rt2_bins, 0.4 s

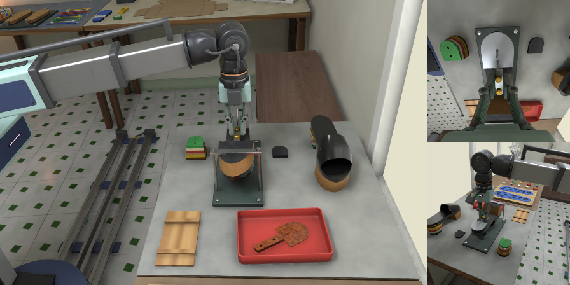R 760 133 877, 0 0 -100, 100 0 0, 15. Camera 801 -654 1386, -11 81 -57, 99 7 -8

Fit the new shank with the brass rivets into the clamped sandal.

0 128 128 119 128 128 128 254
